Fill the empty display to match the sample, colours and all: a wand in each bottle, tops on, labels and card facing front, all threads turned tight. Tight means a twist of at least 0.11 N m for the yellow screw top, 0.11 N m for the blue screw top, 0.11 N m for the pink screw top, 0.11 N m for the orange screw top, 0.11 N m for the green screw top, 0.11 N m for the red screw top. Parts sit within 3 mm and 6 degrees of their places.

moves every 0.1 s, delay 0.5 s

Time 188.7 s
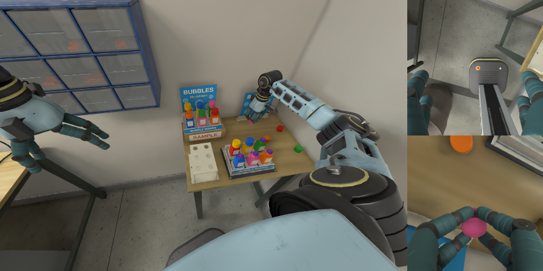C550 R565620373497600506428502431000t519492629i519508629m481511630r481487630e603565300 L425566290500600500589500546112t519566631i519434631m481434631r481566631e387527225

R497487458498464502500
R499501473498476502500
R500508485498487502500
R500507493499494501500
hold
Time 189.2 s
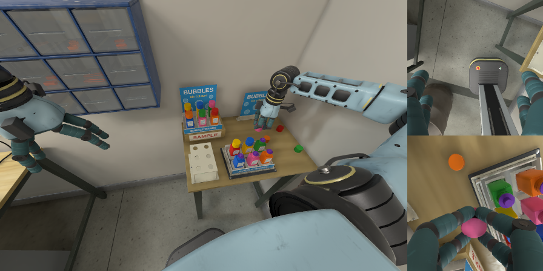C550 R564607348495600502497502400000t520492629i519508629m481511630r481487630e612538285 L424566290500600500589500546112t519566631i519434631m481434631r481566631e387527225

hold
hold
hold
R500500499
R501501499
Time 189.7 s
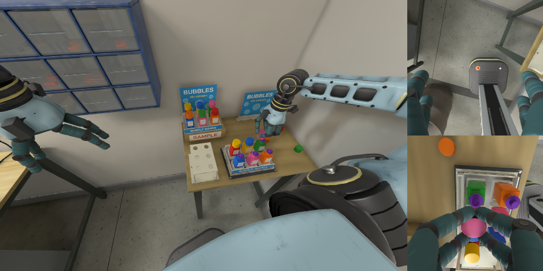C550 R563607339493600498525500403000t520492629i519508629m481511630r481487630e612534281 L424566290500600500589500546112t519566631i519434631m481434631r481566631e387527225

R503502500
R505502500
R506503500
R506503499
R506503499
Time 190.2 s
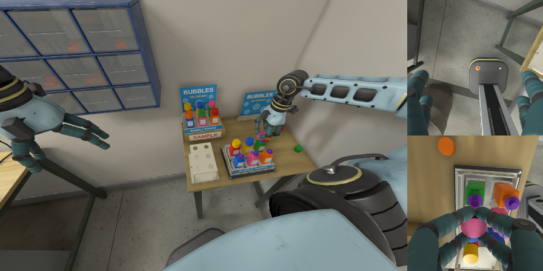C550 R563607339493600498525500403000t520492629i519508629m481511630r481487630e612534281 L424566290500600500589500546112t519566631i519434631m481434631r481566631e387527225

R505503499
R505503500
R503504500501500500500
R502505499
R501506499
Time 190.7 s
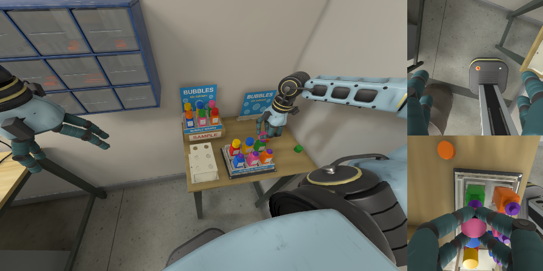C550 R566609340493600498525500403000t520492629i519508629m481511630r481487630e612533280 L424566290500600500589500546112t519566631i519434631m481434631r481566631e387527225

R500506498
R500506499
R500506499
R500506499
R500506498
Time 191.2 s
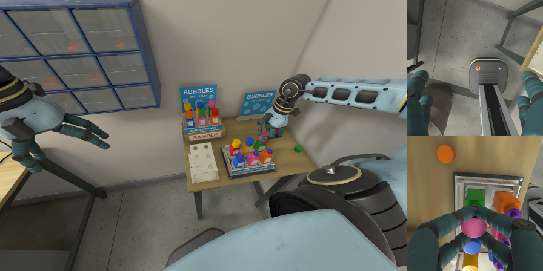C550 R567611340493600499525501403000t520492629i519508629m481511630r481487630e612533280 L424566290500600500589500546112t519566631i519434631m481434631r481566631e387527225

R500506498
R500505499
R499503499
hold
R500499499
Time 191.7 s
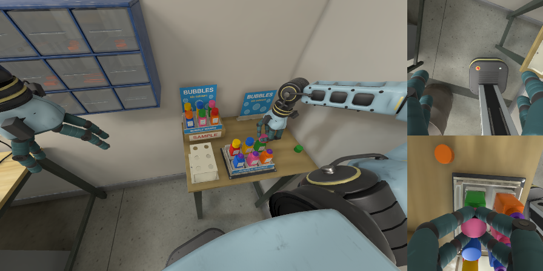C550 R567614340493600499525501403000t520492629i519508629m481511630r481487630e612534281 L424566290500600500589500546112t519566631i519434631m481434631r481566631e387527225

hold
hold
hold
hold
hold
Rt499503498i500491496m500488494r500514494
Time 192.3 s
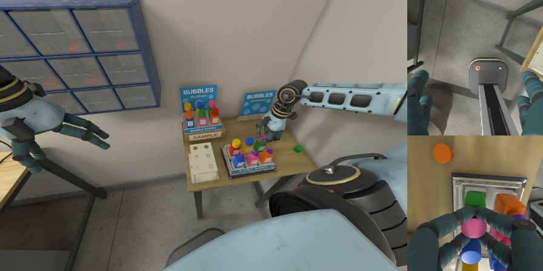C550 R567615340493600499525501403000t520492628i519508629m481511630r481487630e612534281 L424566290500600500589500546112t519566631i519434631m481434631r481566631e387527225

Rt499497501i500500499m500497498r500505498
Rt499489502i500510502m500507501r500496500
Rt499487502i500513502m500510501r500492501
Rt499487502i500514502m500511501r500492501
Rt500493501i500508501m500506501
Rt500498500i500503500r500498500
Rt500501500
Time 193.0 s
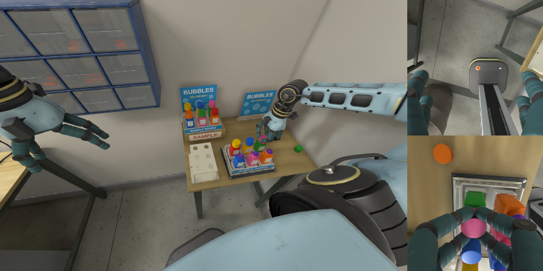C550 R567615340493600499525501403005t519489629i519510629m481513630r481485630e612534281 L424566290500600500589500546112t519566631i519434631m481434631r481566631e387527225

R499499499500500498500
R499499499501499494500
R499499499501491493500
R499499499502479494500
R499499499501463497500
R499499499501450499500
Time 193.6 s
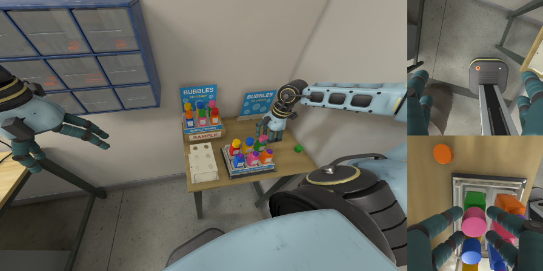C550 R567615340493600499525501403028t518478631i519522631m481522631r481478631e612534281 L424566290500600500589500546112t519566631i519434631m481434631r481566631e387527225

R500499499500440500500
R500499499500436500500
R500499499500434500500
R500499499500434500500
R500499499500433500500
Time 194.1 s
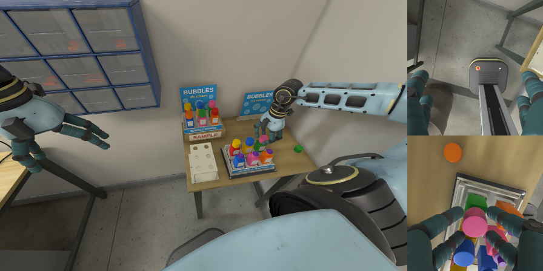C550 R567615340500600500556500417027t518478631i519522631m481522631r481478631e612535283 L424566290500600500589500546112t519566631i519434631m481434631r481566631e387527225

R500499498500433500500
R500499498500433501500
R500499498500433501500
R500499499500434500500
R500499499500434500500
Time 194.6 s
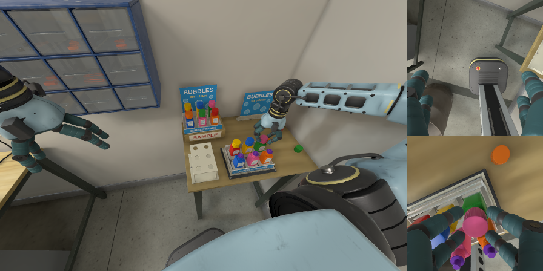C550 R567615340500600500600500495027t518478631i519522631m481522631r481478631e612536283 L424566290500600500589500546112t519566631i519434631m481434631r481566631e387527225

R500500499500435500500
R500500499500437500500
R499499499500445500500
R499499499500457500500
R499499499500472500500t500505500i500496500m500494499r500505500
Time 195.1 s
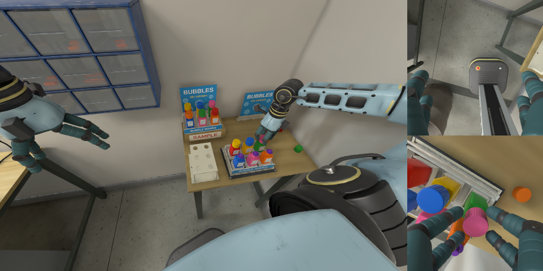C550 R567614340500600500562500578027t518478631i519522631m481522631r481478631e612536282 L424566290500600500589500546112t519566631i519434631m481434631r481566631e387527225

R500499499500485500500
Rt500505500m500494500
Rt500505500i500496500m500496500r500505500
Rt500505500m500496500r500505500
Rt500505500i500496500m500495500
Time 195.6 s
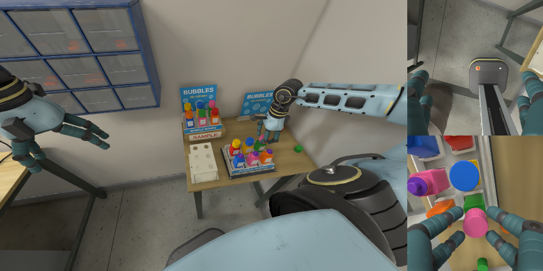C550 R567614340500600500495500600026t518479631i519521631m481521631r481479631e612537283 L424566290500600500589500546112t519566631i519434631m481434631r481566631e387527225

Rt501500500i500496501m500500501r500505500
Rt500499500m500501500
Ri500496500r500500499
Rt500504499i500496498m500493498r500504498
Rt500509497i500490495m500486495r500511495
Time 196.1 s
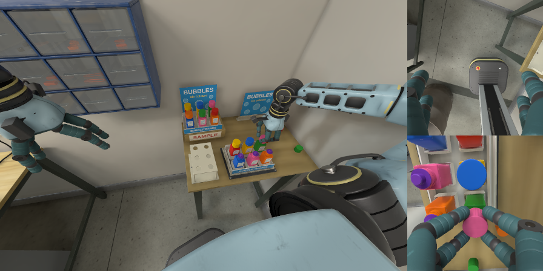C550 R567614340500600500489500599012t518487631i519516630m481515631r481486631e612537283 L424566290500600500589500546112t519566631i519434631m481434631r481566631e387527225

Rt500510496i500489495m500485494r500513495
hold
hold
hold
R500500498500512500500
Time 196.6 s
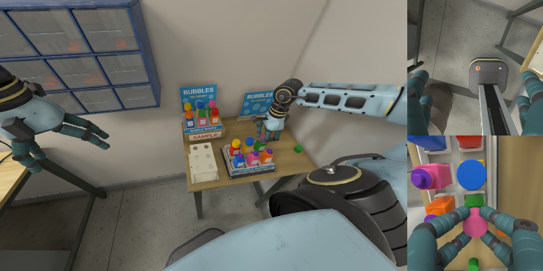C550 R567614340500600500489500599007t519489631i519512630m481512631r481489630e612537283 L424566290500600500589500546112t519566631i519434631m481434631r481566631e387527225

R500500498500534500500
R500501498500555500500
R499501499500567500500i500489495m500487494r500512494
R499501499500571500500t499508497i500487495m500486494r500514494
R500501499500572499500t499509496i500486493m500484493r500515493
R500500499500573499500
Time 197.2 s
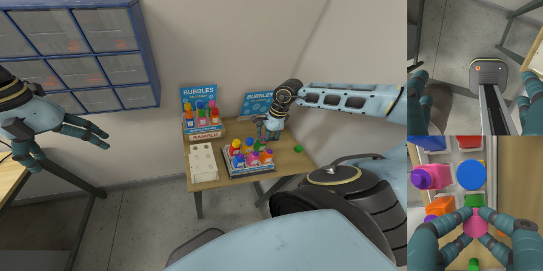C550 R567615340500600500495500600005t519490630i519511630m481511630r481490630e612537283 L424566290500600500589500546112t519566631i519434631m481434631r481566631e387527225

R500500499501573499500
R500500499501573500500
R500501499501572500500
R500500499500572500500
R500500499500573499500
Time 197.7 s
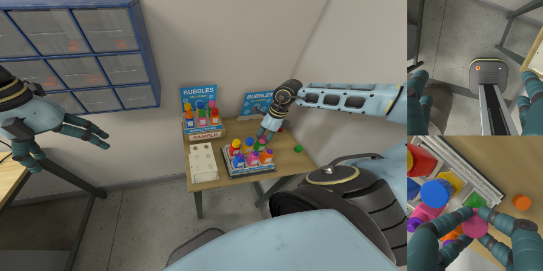C550 R567615340500600499578500563003t519491630i519510630m481510630r481491630e612536283 L424566290500600500589500546112t519566631i519434631m481434631r481566631e387527225

R500500499500573499500
R500500499500573499500
R500500498500572500500
R500500498500572500500
R500500499500573500500
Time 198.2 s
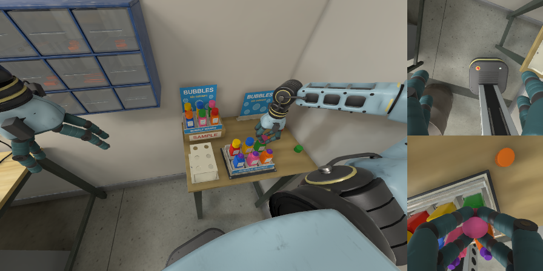C550 R567615340500600500594500466003t519491630i519510629m481510630r481491630e612535283 L424566290500600500589500546112t519566631i519434631m481434631r481566631e387527225

R500500499500573499500
R500500499500573499500
R500500499500572499500
R500500499500572500500
R500500498500573500500
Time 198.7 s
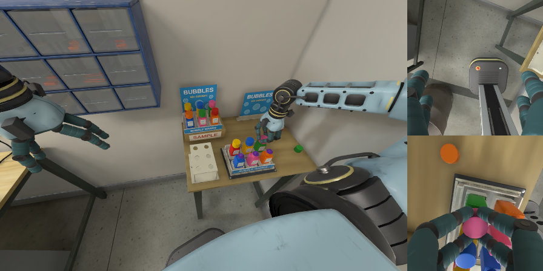C550 R567615340500600499519499402003t519491630i519510629m481510630r481491630e611533283 L424566290500600500589500546112t519566631i519434631m481434631r481566631e387527225

R500501498500573500500
R500501498500573500500
R500500499500560500500t500507497i500489495m500487494r500513494
R500500499500538500500t500499500i500498499m500497498r500503498
Rt500491501i500508501m500508500r500492500
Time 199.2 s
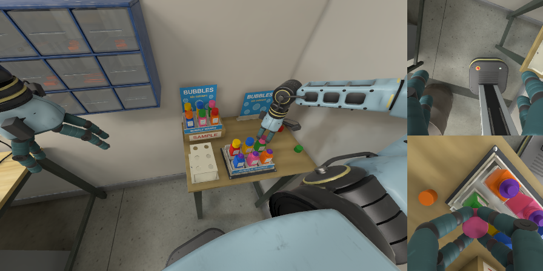C550 R567615340500600499425500433003t519491630i519510629m481510630r481491630e610531284 L424566290500600500589500546112t519566631i519434631m481434631r481566631e387527225

Rt499488501i500511501m500511501r500488501
R500500499500501500500t499489501i500512501m500512501r500488501
Rt500495501i500508501r500492501
R499497499i500503501m500503501r500497501
R499496498i500500501
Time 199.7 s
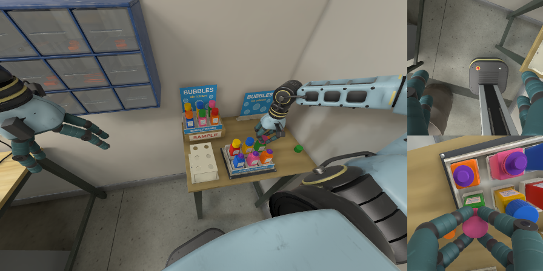C550 R567615340500600500401500511006t519489630i519511630m481511630r481489630e609529284 L424566290500600500589500546112t519566631i519434631m481434631r481566631e387527225

R499495498500488500500i500499500m500499500r500501500
R500497498500466500500
R500498499500445500500
R500499499500433500500
R500499499500429500500
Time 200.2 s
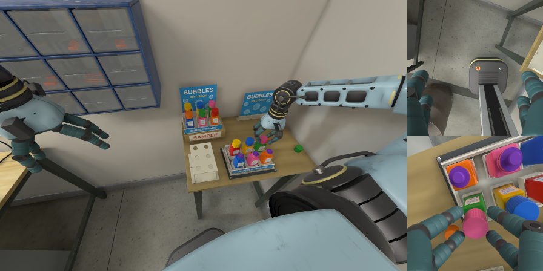C550 R567615340500600500401500513029t519478631i519523631m481523631r481478631e609529284 L424566290500600500589500546112t519566631i519434631m481434631r481566631e387527225

R500499499500428500500
R500499499500427500500
R500499499500427500500
R500499499500427500500
R500499498500428500500
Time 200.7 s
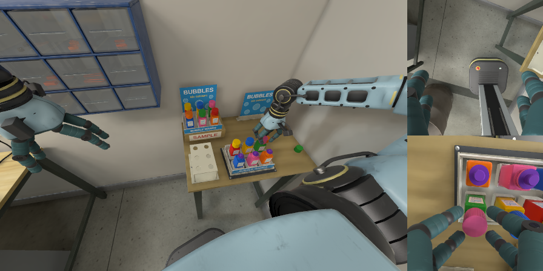C550 R567615340500600499410499455027t519478631i519522631m481522631r481478631e610530284 L424566290500600500589500546112t519566631i519434631m481434631r481566631e387527225

R500499498500428501500
R499499499500428501500
R499499499500427501500
R500499499501427500500
R500499499501427500500
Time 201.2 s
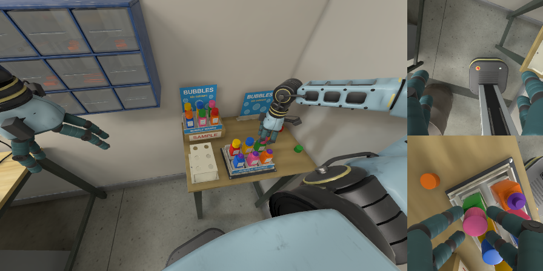C550 R567614340500600499492499400027t519478631i519522631m481522631r481478631e611532284 L424566290500600500589500546112t519566631i519434631m481434631r481566631e387527225

R500499499501428500500
R500499498500428500500
R500500498500428500500
R500500498500427500500
R500499499500427501500
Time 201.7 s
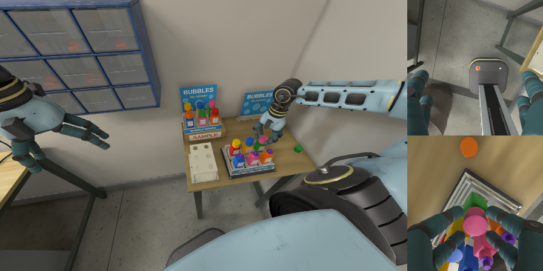C550 R567614340500600499582499442027t519478631i519522631m481522631r481478631e611533283 L424566290500600500589500546112t519566631i519434631m481434631r481566631e387527225

R500499499500427501500
R500499499500428500500
R499499499500428500500
R499499499500428500500
R500499499500440500500t500506500i500495500m500495500r500505500
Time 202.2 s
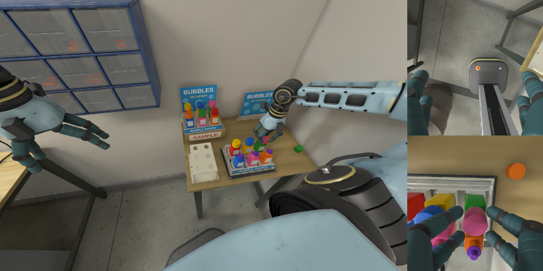C550 R567615340501600500591499540027t519478631i519522631m481522631r481478631e612534283 L424566290500600500589500546112t519566631i519434631m481434631r481566631e387527225

R500500499500462500500
R500500499500482500500t500506500i500495500m500495500r500505500
Rt500506500i500495500m500495500r500505500
Rt500506500i500495500m500495500r500505500
R500499498i500495500m500495500r500505500
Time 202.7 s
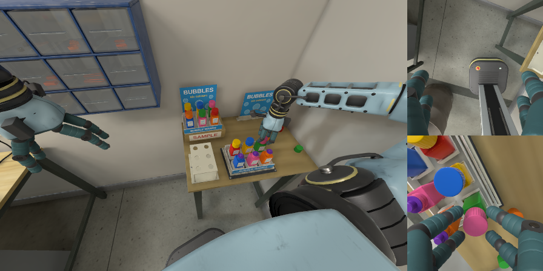C550 R567614340500600500513500599027t519478631i519522631m481522631r481479631e612535283 L424566290500600500589500546112t519566631i519434631m481434631r481566631e387527225

Rt500502499i500498500m500499500r500502500
Rt500505497i500494497m500493497r500506497
R500500499t500510495i500487494m500486494r500512494
Rt500512495i500483492m500482492r500516492
R500501499r500516493
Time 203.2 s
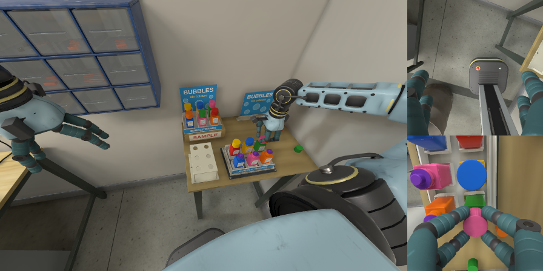C550 R567615340500600500489500599010t519488632i519514631m481515631r481486631e612535283 L424566290500600500589500546112t519566631i519434631m481434631r481566631e387527225

hold
Ri500487494
R499501499
hold
R500501499
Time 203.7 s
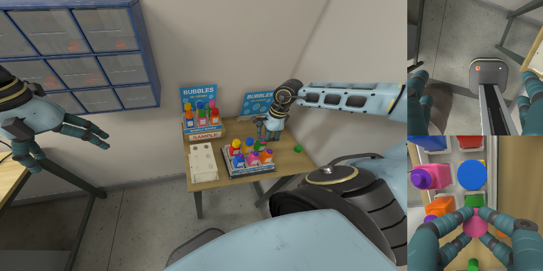C550 R567615340500600500489500599001t519493629i519510630m481512630r481488630e612535283 L424566290500600500589500546112t519566631i519434631m481434631r481566631e387527225

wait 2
R500501499500513500500
R500501499500535500500
R500500499500555500500
R500500499500568500500
R500500499500572500500
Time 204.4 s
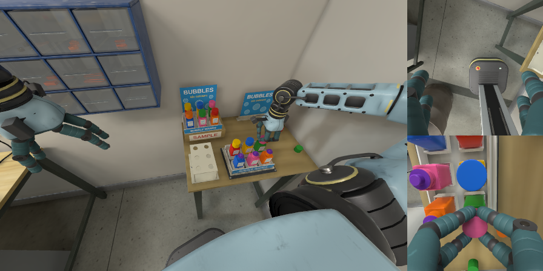C550 R567615340500600500489500599000t520494629i519510629m481512630r481488630e612535283 L424566290500600500589500546112t519566631i519434631m481434631r481566631e387527225

R500501498500574500500
R500500498500574500500
R500500498500573500500
R499500499500573500500
R499501499500573499500
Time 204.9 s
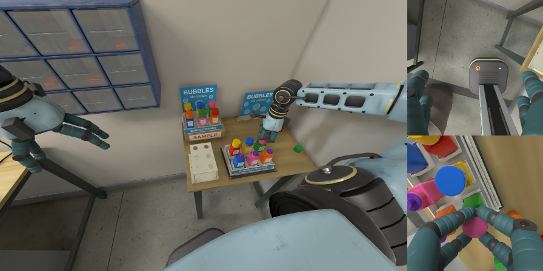C550 R567615340500600500546500589000t520494629i519510629m481512630r481488630e612535283 L424566290500600500589500546112t519566631i519434631m481434631r481566631e387527225

R499500499500573499500
R500500499500573499500
R500500499501573499500
R500500499501573499500
R500500499501573500500
